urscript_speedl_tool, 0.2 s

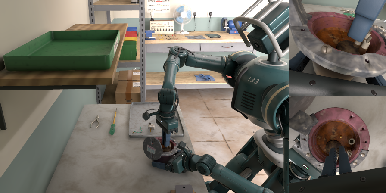R 84 609 934, 0 100 -1, -39 1 92, 7. L 71 679 926, -73 29 61, 64 -2 77, 99. Base. Camera 703, 0 39 92, 100 1 0

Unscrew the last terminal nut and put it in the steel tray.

speedl(in_tool([0.004, 0.004, 0.000, 0.00, 0.01, 1.16]), a=5) # right
rq_move(203) # right
speedl(in_tool([0.000, 0.000, 0.000, 0.00, 0.00, 0.00]), a=5) # left
rq_move(49) # left
set_base([0.000, 0.000, 0.00])
